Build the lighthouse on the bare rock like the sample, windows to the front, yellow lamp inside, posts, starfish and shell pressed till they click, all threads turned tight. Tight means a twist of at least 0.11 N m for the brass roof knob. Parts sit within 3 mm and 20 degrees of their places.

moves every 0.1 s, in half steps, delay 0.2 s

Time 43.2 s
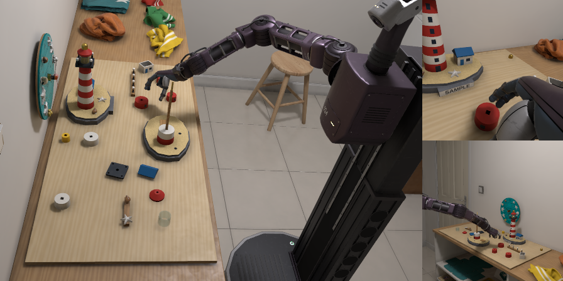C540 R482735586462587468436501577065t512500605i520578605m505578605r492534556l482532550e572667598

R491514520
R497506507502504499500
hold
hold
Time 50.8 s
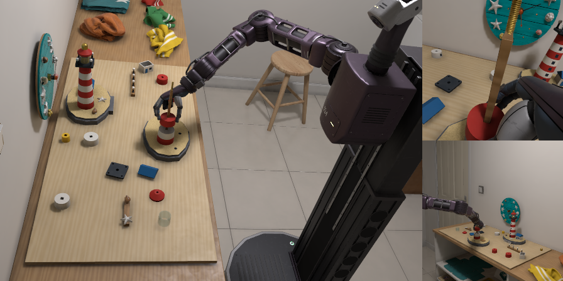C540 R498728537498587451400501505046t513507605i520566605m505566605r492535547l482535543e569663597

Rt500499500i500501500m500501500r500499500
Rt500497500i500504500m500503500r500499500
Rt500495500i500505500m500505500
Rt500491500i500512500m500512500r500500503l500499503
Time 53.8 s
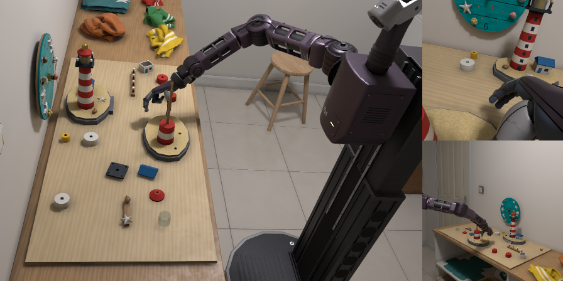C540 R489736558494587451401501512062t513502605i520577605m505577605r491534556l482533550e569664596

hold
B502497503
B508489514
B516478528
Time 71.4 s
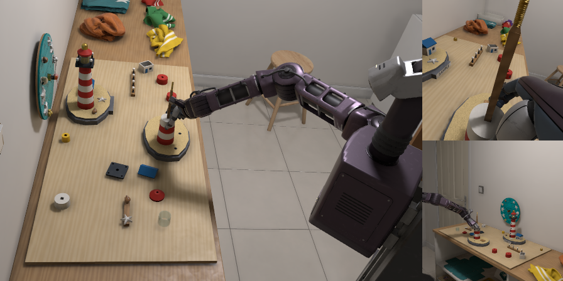C540 R500726536453588502504500600062t512502605i520577605m505577606r492534554l482533549e581658510

R532476498500498500500
R553468501500492500500
R569476508500482500500m500499500
R575494516500470500500t500505500i500497500m500497499r500500499l500500499
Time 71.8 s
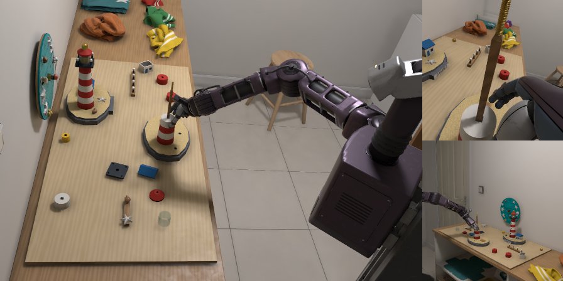C540 R504723536453588502503500600062t512502605i520577605m505577606r492534555l482533550e583656512

R576512522498462501500t500499500i500499500m500499500r499500500l500501500
R575520523498458501500t500504500i500497500m500497500r500500499e604512535
R573522522498458501500t500500499i500499500m500499500r500500501l500500501e594514527
R572522523501458502500t500505500i500497500m500497500r500500499l500500499e588510519
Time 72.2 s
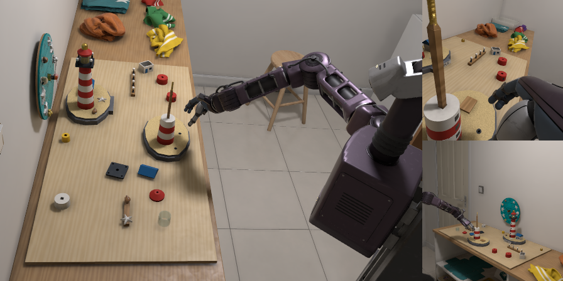C540 R520723540454588490479500598059t512504605i520575605m505575605r491534555l482533550e605653523

R572520523501458502500t500498500i500501500m500501500r500500501l500499500e580502513
R569520522498460501500t500498500m500502500e569504508
R559518517498466501500
R542514513500476500500
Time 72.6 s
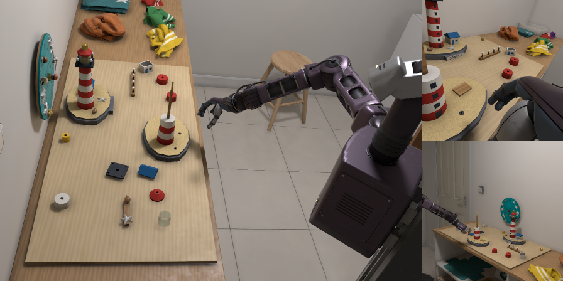C540 R535727545458588477452500588057t512505605i520574606m505574605r492533555l482533550e621654526

R523506506500486500500
R508502502500494500500
hold
hold
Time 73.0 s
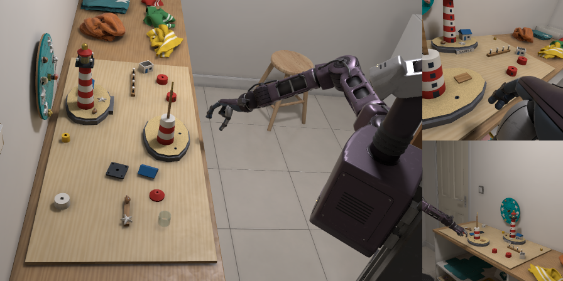C540 R540729547460587472442500582059t512504605i520575605m505575605r492533556l482532550e625654526

hold
R501498497 B501497502
B502492505
B503486509
B504481513
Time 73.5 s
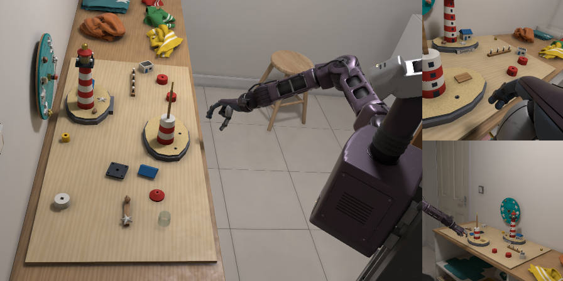C540 R540729547461588472442500581059t512504605i520575605m505575605r492533556l482532550e625653527

B506476517
B508471520
B509466523
B510462526
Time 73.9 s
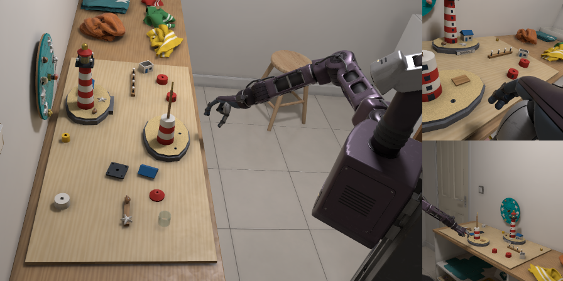C540 R538729552462587470438500579059t512504605i520575605m505575605r492533556l482532550e622653537

B511458529
B512453532
B513449535
B514447537
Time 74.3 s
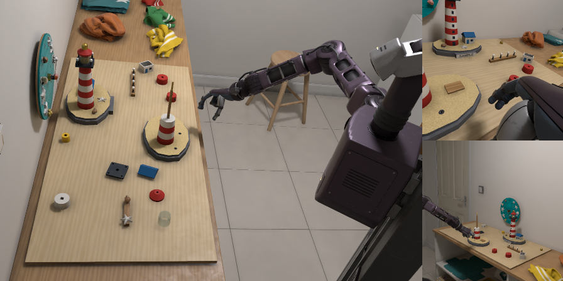C540 R532729562464588467432500573059t512504605i520575605m505575605r492533556l482532550e617653555

B515445538
B516442540
B517441541
B517439542
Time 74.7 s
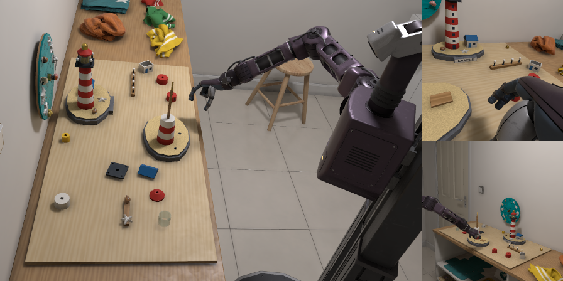C540 R523729574468587463424500565059t512504605i520575605m505575605r492533556l482532550e608653577

B517438542
B517437543
B517437543
B517439543
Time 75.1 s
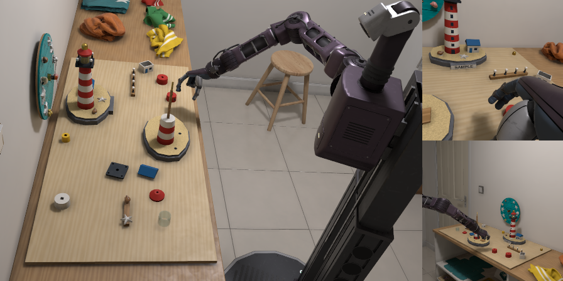C540 R512729585473588460418500557059t512504605i520575605m505575605r492533556l482532550e598653595

B517440542
B516442540
B515443539
B514446537
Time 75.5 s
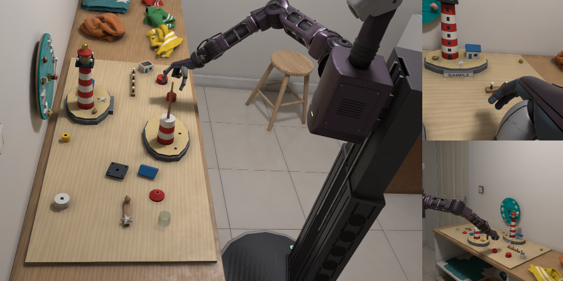C540 R497729598479587457410500544059t512504605i520575605m505575605r492533556l482532550e578653622

B514448536
B513452533
B512456530
B511459528
